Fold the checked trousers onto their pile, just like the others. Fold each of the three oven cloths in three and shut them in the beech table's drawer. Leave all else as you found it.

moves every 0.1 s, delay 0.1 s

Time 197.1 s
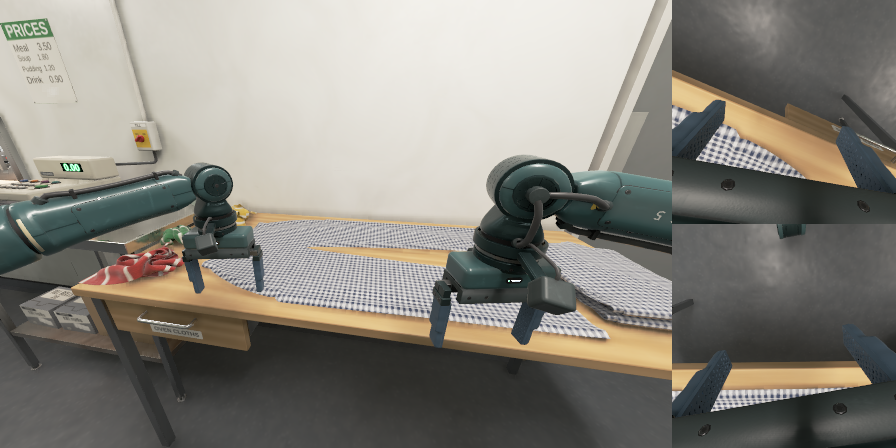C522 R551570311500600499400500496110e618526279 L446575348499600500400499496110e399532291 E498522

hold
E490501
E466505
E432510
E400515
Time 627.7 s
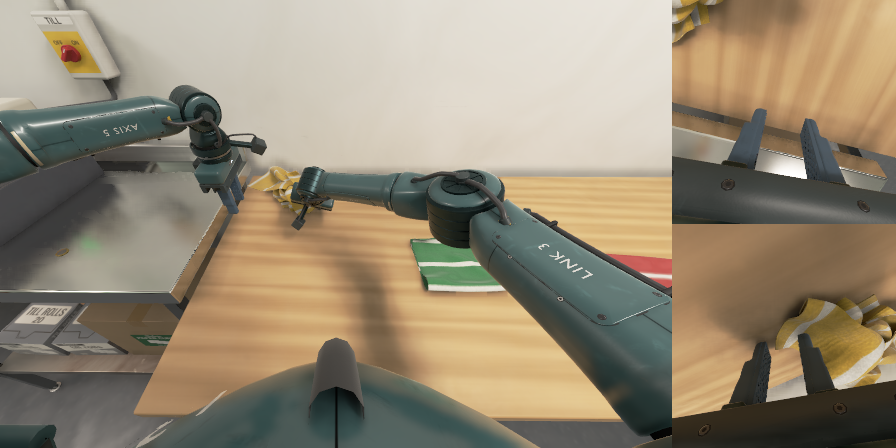C543 R484614392491577563402481510029e542550310 L442586359500599510499510401035e396529295 E500543

R497502500
R497502500500499501497
R496502500
R496502501500500500497
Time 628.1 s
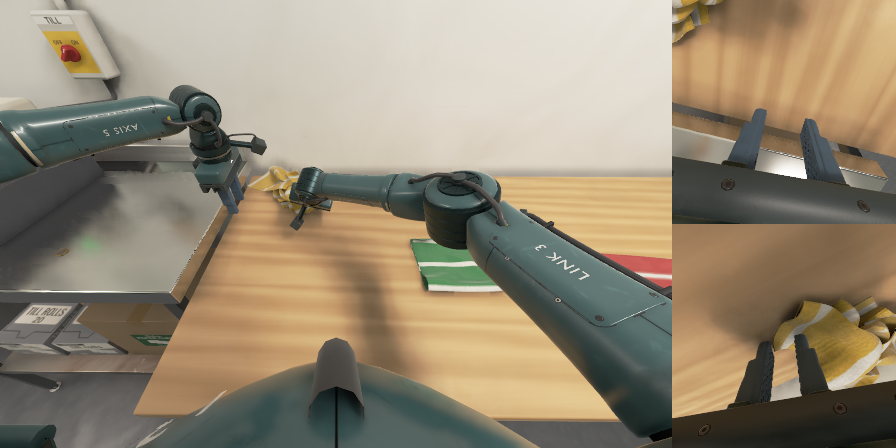C543 R483614392491577564402481510022e542550310 L442586359500599510499510401035e396529295 E500543

R496502501
R497502501500500501496
R497502500
R497502501500499501492
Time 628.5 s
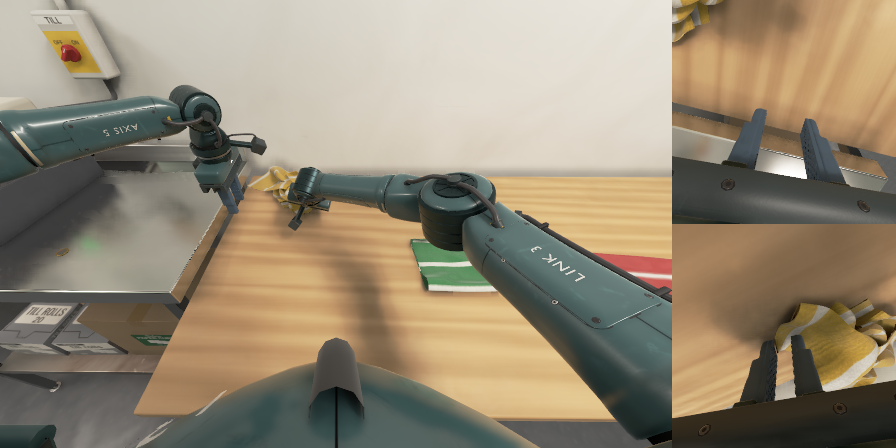C543 R482615392491577564402481510016e540550310 L442586359500599510499510401035e396529295 E500543

R496503501500499500492
R496502501
R497502501500500500495
hold
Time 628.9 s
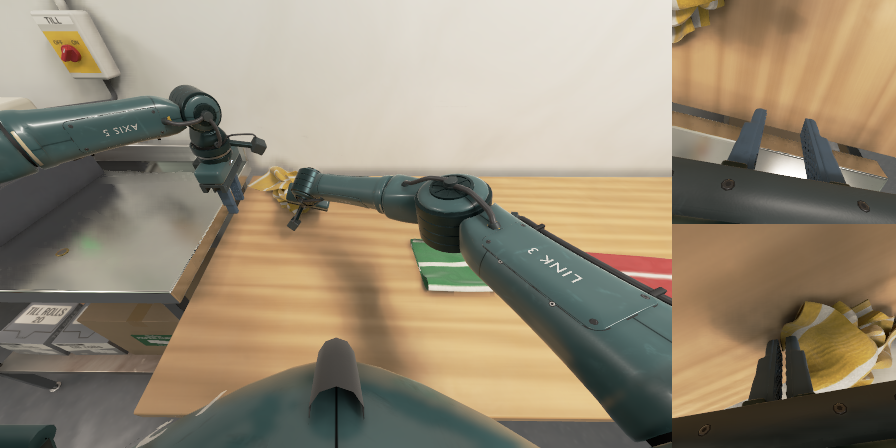C543 R481615392491577564402481509006e539551309 L442586359500599510499510401035e396529295 E500543

hold
hold
hold
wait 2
R503494496499502502500
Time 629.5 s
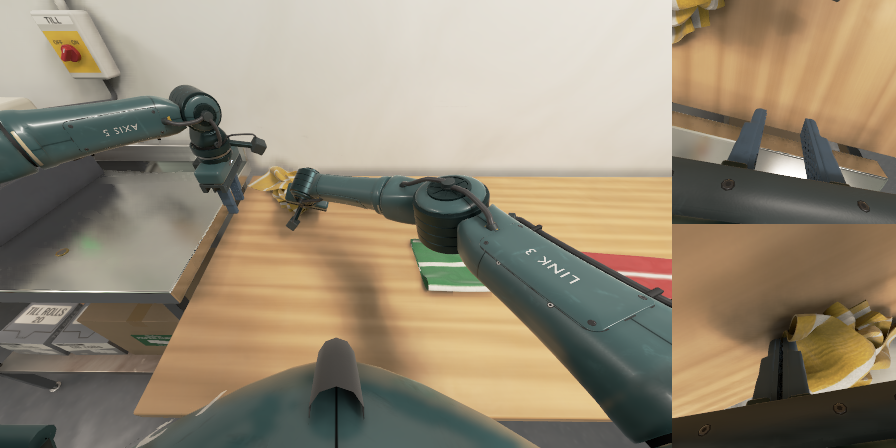C543 R481615392491577564402481509002e539551309 L442586359500599510499510401035e396529295 E500543

R507487491498505504500
R512480486498508505500
R514477482497510506500
R515480480497510506500
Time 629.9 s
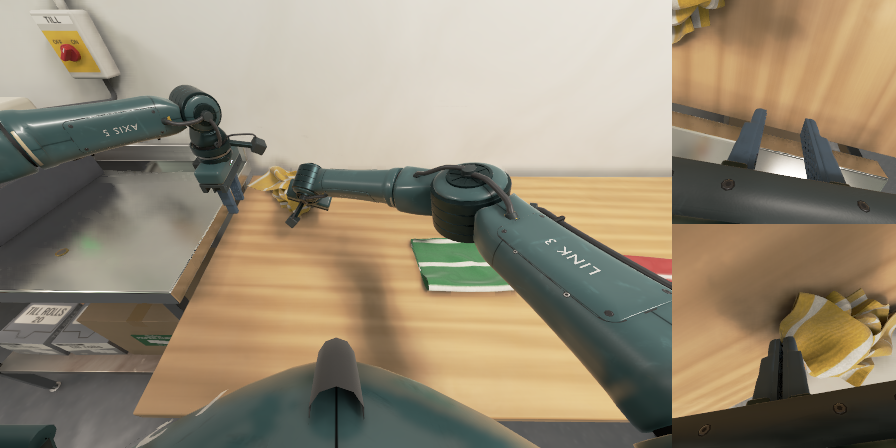C543 R483610389491577563404476516002e545546311 L442586359500600510499510401035e396529295 E500543

R516485478497511507500
R517489475497511507500
R518491474496511507500
R518492473496511507500
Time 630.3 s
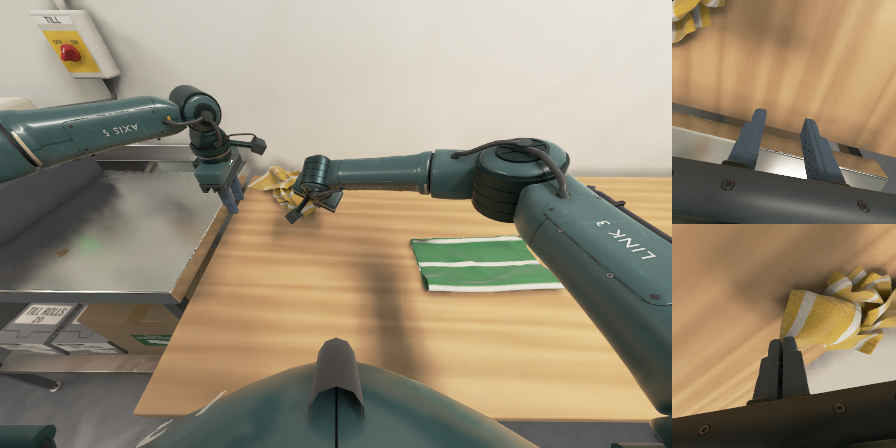C543 R490603379493579561411468532002e558540312 L442586359500600510499510401035e396529295 E500543

R518493471496511507500
R519494470496511507500
R519495470496511506500
R518496470496511506500
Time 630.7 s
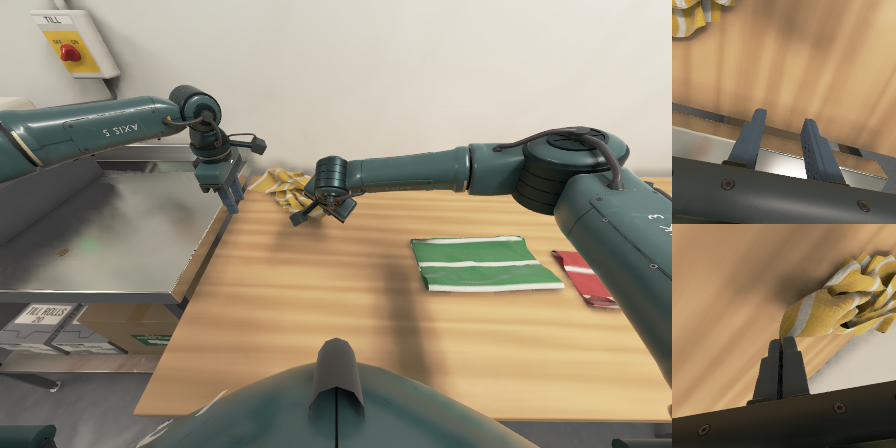C543 R498600367494582557421461547002e570536311 L442586359500600510499510401035e396529295 E500543

R518497470497510507500
R518499470497511507500
R517500470496511507500
R517501470496511507500
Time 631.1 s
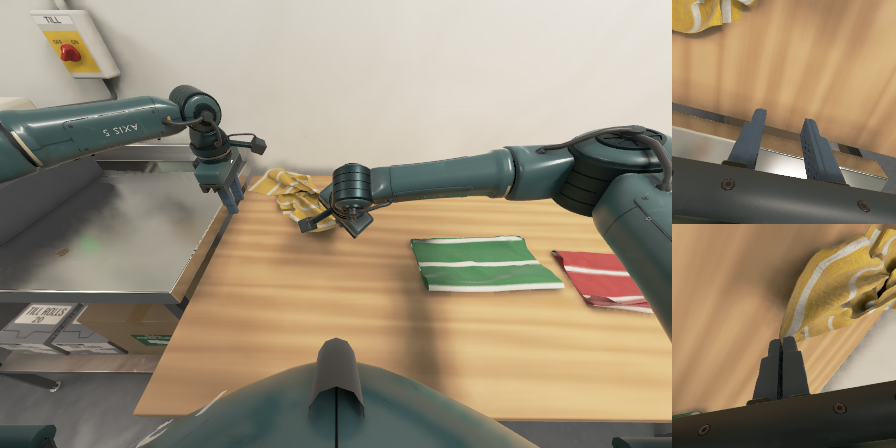C543 R506599353494584554434456561002e580536309 L442586359500600510499510401035e396529295 E500543

R517501470496511507500
R516501471496511507500
R516501470496511507500
R516501471497511507500
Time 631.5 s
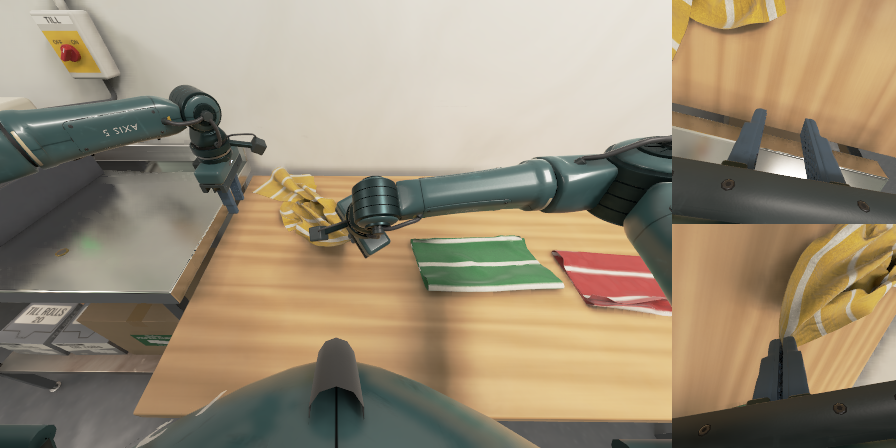C543 R513599340494586550450454573002e589537306 L442586359500600510499510401035e396529295 E500543

R517502470496511506500
R516502470496511506500e517502491
R516502470496511507500e519502489
R516502470497511507500
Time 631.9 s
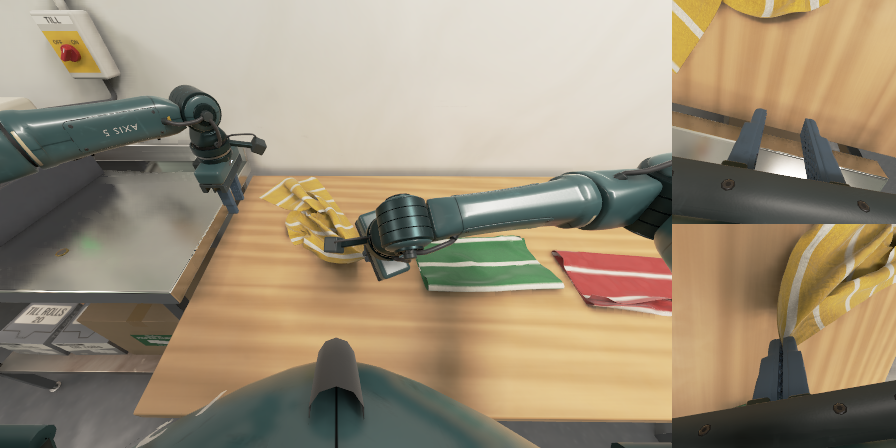C543 R520600327493588547467453582002e597539302 L442586359500600510499510401035e396529295 E500543

R515502470497511507500
R512501476497508506500
R508502484498506503500
R504501492499503501500
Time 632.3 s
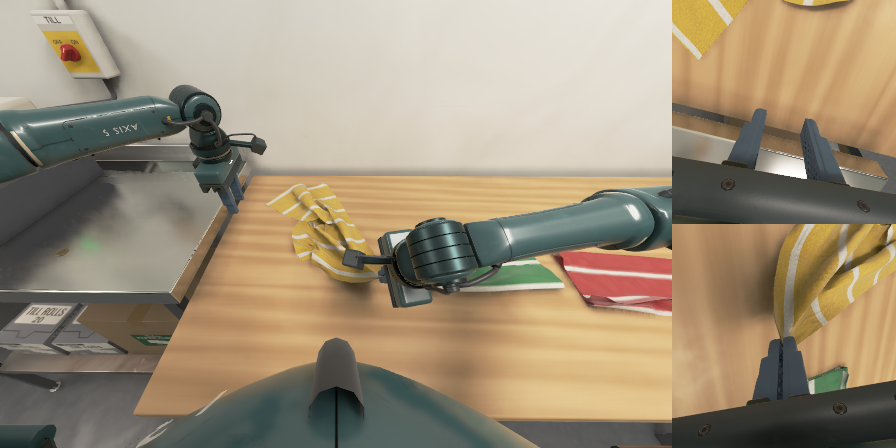C543 R526600315491589544484455588002e605541297 L442586359500599510499510401035e396529295 E500543

R501501498499501500500
hold
hold
hold
